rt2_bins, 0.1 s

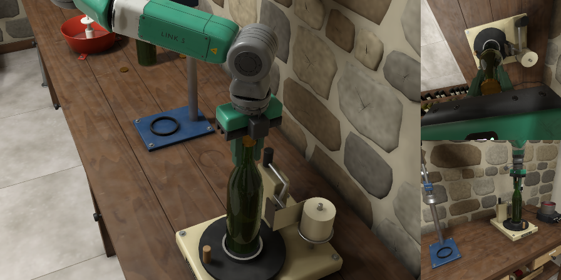R 408 -357 335, 0 0 -100, 83 56 0, 31. Base. Camera 451 -1027 935, -13 76 -64, 99 16 0

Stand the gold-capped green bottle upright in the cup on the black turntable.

0 128 130 125 128 128 128 206 128 128 128
